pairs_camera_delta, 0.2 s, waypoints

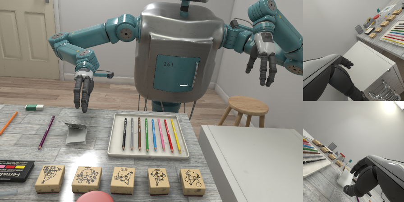R -206 15 689, -1 97 -26, 12 -26 -96, 40, tips 15 19 125, 21 74 125, 4 74 125. L 343 -83 750, -9 90 42, -5 -43 90, 96, tips 15 12 123, 21 -106 124, 4 -106 125. Camera 380, 9 -90 -42

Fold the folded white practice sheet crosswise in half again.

R: position x=+2 y=-16 z=-7 rotation rx=+7.9 ry=+0.3 rz=+1.0 grip=-1 thumb thumb_x=+0 thumb_y=+1 thumb_z=+0 index index_x=+0 index_y=+0 index_z=+0 middle middle_x=+0 middle_y=+0 middle_z=+0 | L: position x=+0 y=+0 z=+0
